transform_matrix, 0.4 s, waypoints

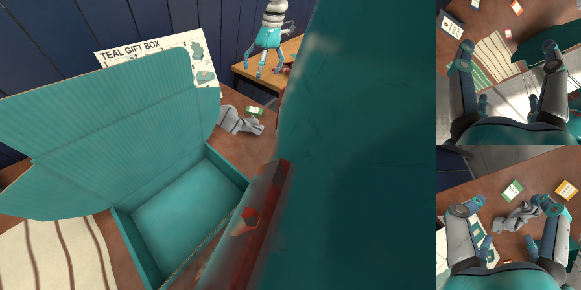R 273 -618 199, 1 0 -100, -23 97 0, 95, tips 0 -54 123, 54 0 123, 0 54 123, -55 0 123. L 483 -11 522, 0 0 -100, 0 -100 0, 126, tips 0 73 123, 73 0 123, 0 -73 123, -73 0 123. Base. Head -58 52. Camera 116 -64 449, 33 -52 -79, -85 -53 0
right matrix: -0.974 -0.228 0.010 0.273 -0.228 0.974 0.000 -0.618 -0.010 -0.003 -1.000 0.199; gripper: 0.095; thumb: 0.000 -0.054 0.123; index: 0.054 0.000 0.123; middle: 0.000 0.054 0.123; ring: -0.055 0.000 0.123
left matrix: 1.000 0.001 -0.001 0.483 0.001 -1.000 0.000 -0.011 -0.001 0.000 -1.000 0.522; gripper: 0.126; thumb: 0.000 0.073 0.123; index: 0.073 0.000 0.123; middle: 0.000 -0.073 0.123; ring: -0.073 0.000 0.123
base: 0.000 0.000 0.000
head: -1.012 0.908

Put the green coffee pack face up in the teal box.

right matrix: -0.972 -0.235 0.013 0.272 -0.235 0.972 -0.004 -0.620 -0.012 -0.007 -1.000 0.186; thumb: 0.000 -0.054 0.124; ring: -0.054 0.000 0.123
left matrix: 1.000 0.001 0.000 0.483 0.001 -1.000 0.000 -0.011 0.000 0.000 -1.000 0.521
head: -1.009 0.908
